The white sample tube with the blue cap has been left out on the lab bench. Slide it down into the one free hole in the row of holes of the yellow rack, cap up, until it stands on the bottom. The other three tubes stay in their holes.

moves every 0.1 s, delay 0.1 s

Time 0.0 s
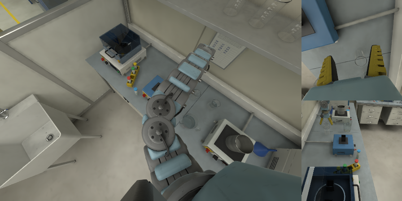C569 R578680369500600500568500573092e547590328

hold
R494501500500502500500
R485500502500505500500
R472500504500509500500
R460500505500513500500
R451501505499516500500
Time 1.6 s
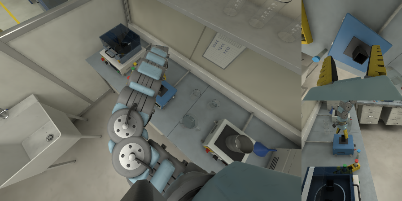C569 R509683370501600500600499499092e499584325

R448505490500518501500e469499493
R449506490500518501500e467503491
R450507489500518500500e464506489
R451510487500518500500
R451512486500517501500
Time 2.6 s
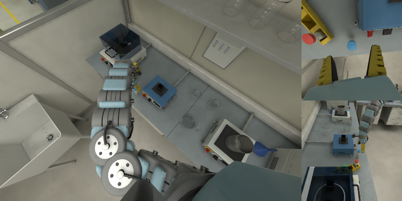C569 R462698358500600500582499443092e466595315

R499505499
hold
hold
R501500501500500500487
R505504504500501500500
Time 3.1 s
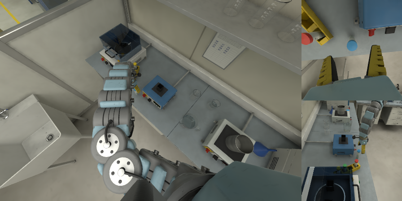C569 R461699358500600500582500443090e466596316

R509509506500503500471
R509515506501504500500
R505519504501503500483
R503518502
R501513501501501500500
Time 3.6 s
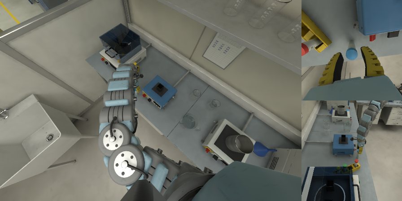C569 R465708360500600500579500439053e468603318

R499506500
hold
R500500500500500500500
R500500500500500500460
R500500500500500500460
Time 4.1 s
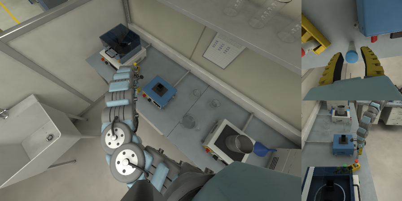C569 R465709360500600500579500438046e468605318

R500500500500500500460
R501500500500500500462
hold
R500501500
hold
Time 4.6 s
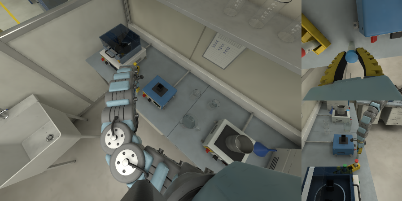C569 R465709360500600500579500438026e468604318

hold
R500493500500499500500
R500483500500497500500
R499470501500491500500
R499461502499486500500
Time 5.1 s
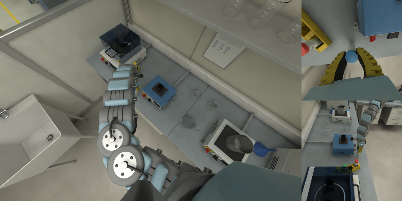C569 R465701360500600501583501444026e469597317

R499458503499484500500
R499458506499483499500
R498460509498483499500
R497464514499484499500
R497476516499489499500
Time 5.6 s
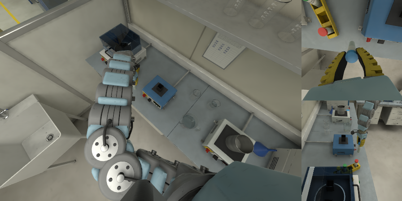C569 R464679364499600501596501472026e469581317

R496488514499494499500e495499509
R498496508500497500500e497504504
hold
R501500500500500500500
hold
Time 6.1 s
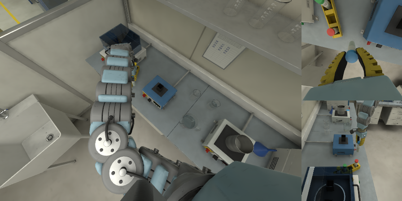C569 R462676368500600500597500478026e468581319

B501500500
B508500497
B522500491
B537500485
B548500481
B554501479
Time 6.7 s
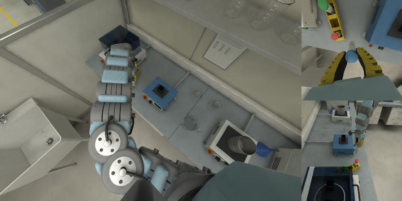C569 R462676368500600500597500478026e467581322

B555502479
B550503481
B541503484
B528502489
B513501495
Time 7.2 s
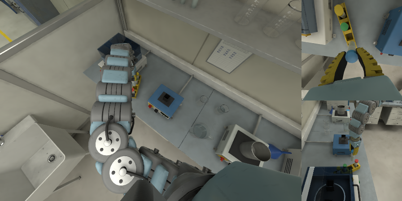C569 R462676368500600500597500478026e468581320

hold
hold
hold
hold
hold
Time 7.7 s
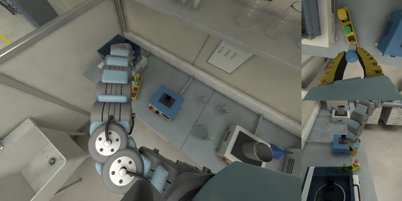C569 R462676368500600500597500478026e468581319

R500509500
R499520501
R499531501
R498538501
R499542501
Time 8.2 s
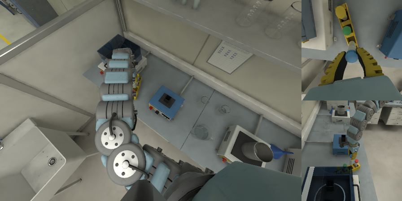C569 R462692368501600498597499478026e468591322

R500541502
R500534502
R500526500
R499519499
R498512499
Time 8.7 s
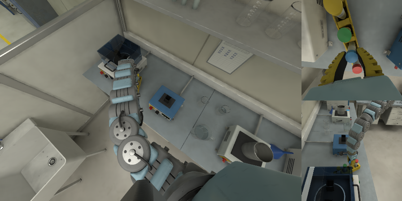C569 R462707368500600499597499478026e469607323

R499505501
hold
hold
R500501499500500500530
hold
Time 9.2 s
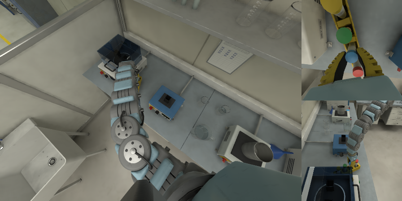C569 R462708368500600500597500478035e469608323

hold
hold
R500498500500500500508
R500492500
R500484501500500500520
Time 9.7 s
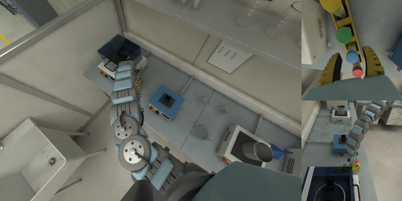C569 R462706368500600500597500478062e469607323

R500473501
R499464500500500500519
R499460501
R500462501
R501472500
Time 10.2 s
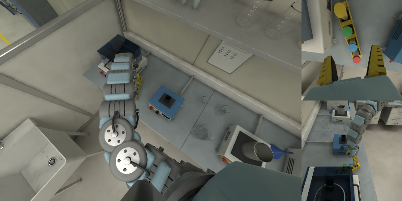C569 R462688369499600501597501478092e468589322

R501482499
R501492499
hold
hold
hold
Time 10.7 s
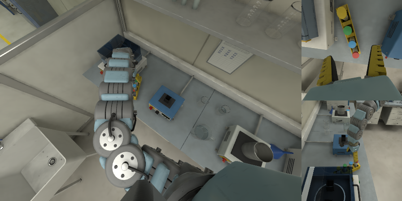C569 R462683368500600500597500477092e468586321

hold
hold
hold
hold
hold
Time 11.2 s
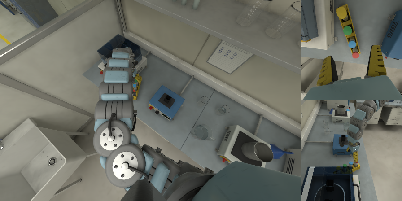C569 R462683368500600500597500478092e468586321

hold
hold
hold
hold
hold
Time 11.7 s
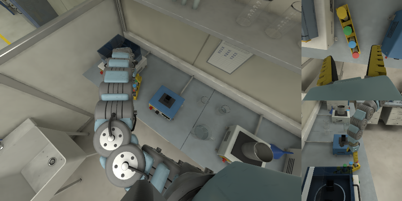C569 R462683368500600500597500478092e468586321

done
